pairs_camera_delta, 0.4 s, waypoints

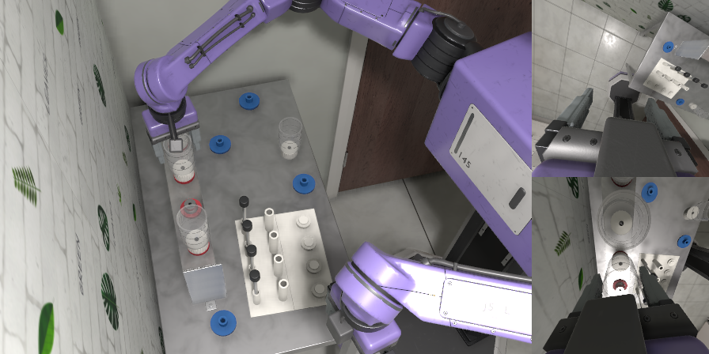R -179 -58 1204, 1 53 85, 91 -36 21, 67. L 126 230 844, 0 53 85, -44 -76 48, 94. Base. Camera 2020, 0 -53 -85

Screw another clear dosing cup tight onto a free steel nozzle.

R: position x=+1 y=+0 z=+0 rotation rx=-0.2 ry=-29.3 rz=-47.3 | L: position x=-1 y=+0 z=+1 | base forward=+0 left=+0 turn_left=+0.0
